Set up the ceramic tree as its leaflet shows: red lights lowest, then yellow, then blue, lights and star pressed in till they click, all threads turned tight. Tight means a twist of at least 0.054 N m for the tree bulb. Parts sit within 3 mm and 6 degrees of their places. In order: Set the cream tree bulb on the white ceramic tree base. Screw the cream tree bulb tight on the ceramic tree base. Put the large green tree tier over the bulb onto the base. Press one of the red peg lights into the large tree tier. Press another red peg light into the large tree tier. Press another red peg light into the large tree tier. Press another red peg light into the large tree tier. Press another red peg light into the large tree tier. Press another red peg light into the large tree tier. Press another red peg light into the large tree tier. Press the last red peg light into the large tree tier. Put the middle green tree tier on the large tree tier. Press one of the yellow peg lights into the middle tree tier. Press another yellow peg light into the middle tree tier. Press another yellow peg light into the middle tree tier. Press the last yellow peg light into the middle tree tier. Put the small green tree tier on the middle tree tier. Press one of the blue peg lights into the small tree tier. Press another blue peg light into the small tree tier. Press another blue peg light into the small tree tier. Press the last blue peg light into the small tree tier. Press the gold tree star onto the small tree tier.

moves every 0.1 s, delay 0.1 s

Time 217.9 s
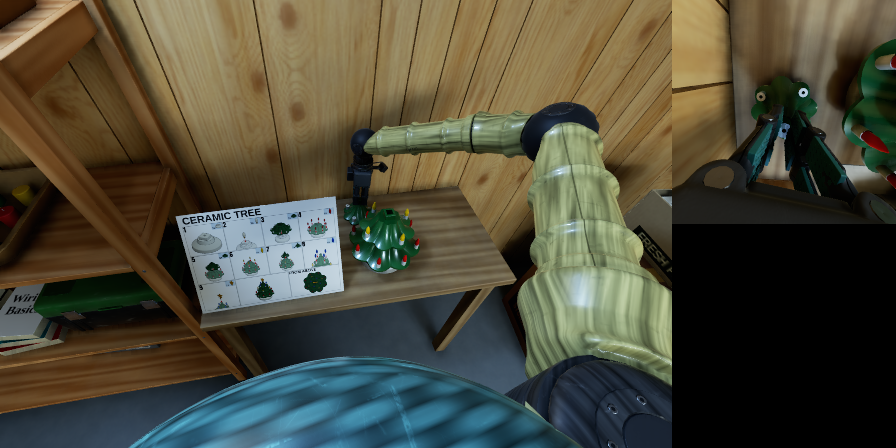C550 R522694445500600500495500400014e602584373 E481549

hold
R500489499e506498497
R500476499
R501463496
R501454493
R503450491500499500500
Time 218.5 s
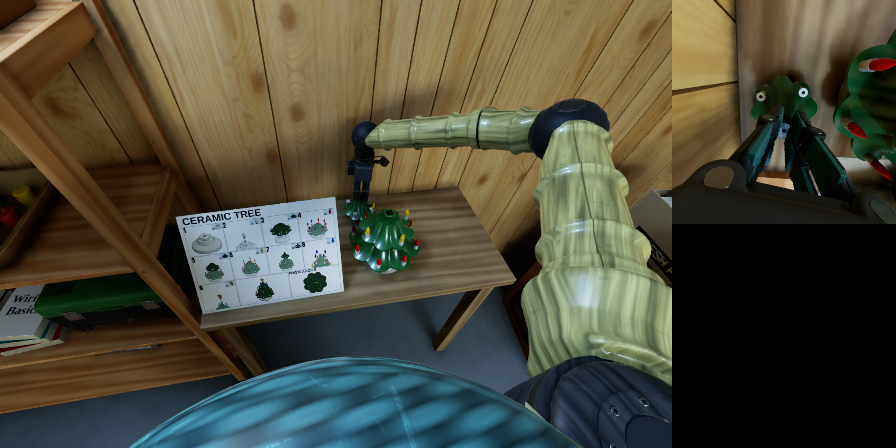C550 R522686444500600500495500400014e605581371 E481549

R503449489
R504450487499499499500
R505450485499498499500e517482489
R507452480500498500500
R510456474500498500500
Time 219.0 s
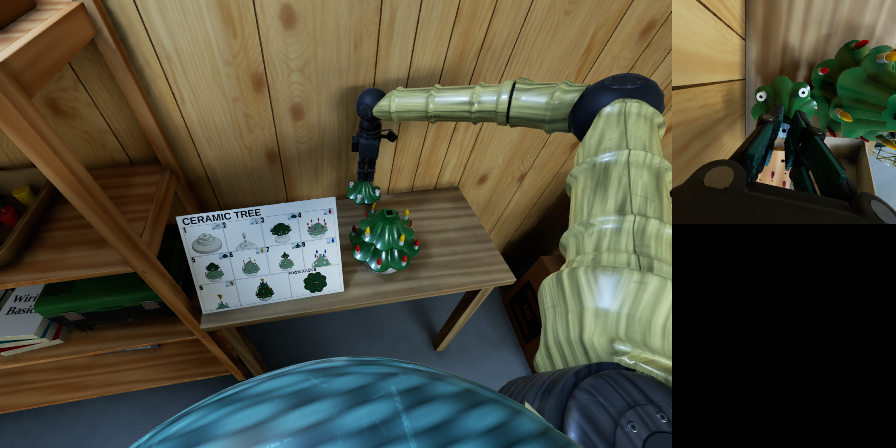C550 R524658438500600501497501400014e615568366 E481549

R513464467499496500500
R515475460499495500500
R516484454499495500500
R517490452499495499500
R517495455499495499500e529506476
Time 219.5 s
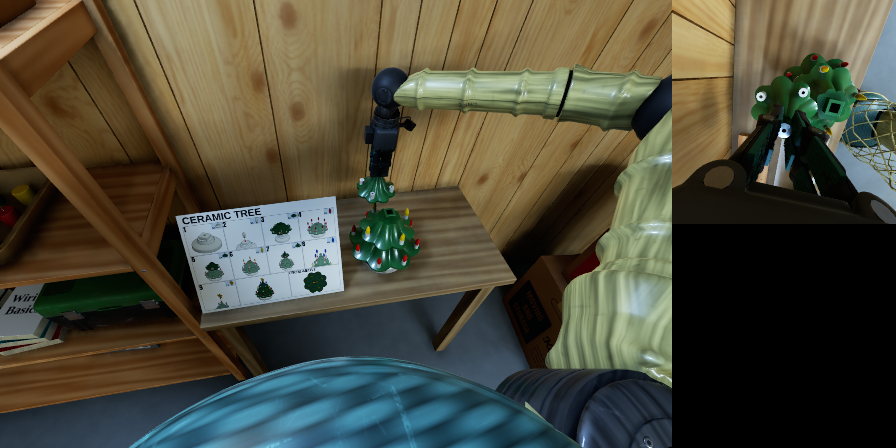C550 R531641419499600502504502400014e631562354 E481549

R514498461499496500500
R510500471499497500500
R507499481
R503499490
hold
